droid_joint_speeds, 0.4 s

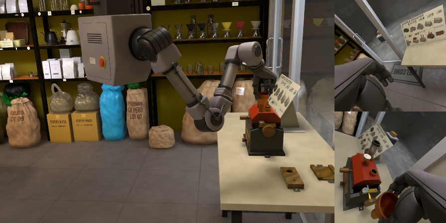R joints 23 18 122 18 -107 10, 511 -331 320, 0 0 -100, 100 -1 0, 51, tips 15 13 124, 23 79 125, 5 79 125, -12 42 56, -28 40 51. L joints 30 50 125 52 -105 27, 490 410 432, 0 0 -100, -100 0 0, 55, tips 15 -12 124, 24 -82 125, 5 -82 125, -11 -40 66, -27 -38 59. Torso joints 548. Base. Camera -661 -1195 662, 58 77 -27, 79 -61 -5

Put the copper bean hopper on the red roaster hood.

[0.54, -0.59, -0.89, -0.59, 0.30, -0.35, 0.63, 0.000, 0.000, 0.000, 0.000, 0.000, 0.000, 0.000, 0.000, 0.000, 0.000, 0.000, 0.000, 0.000, 0.000, 0.000, 0.00, 0.00, 0.00, 0.00, 0.00, 0.00, 0.42, 0.000, 0.000, 0.000, 0.000, 0.000, 0.000, 0.000, 0.000, 0.000, 0.000, 0.000, 0.000, 0.000, 0.000, 0.000, 0.000, 0.000, 0.000, 0.000]
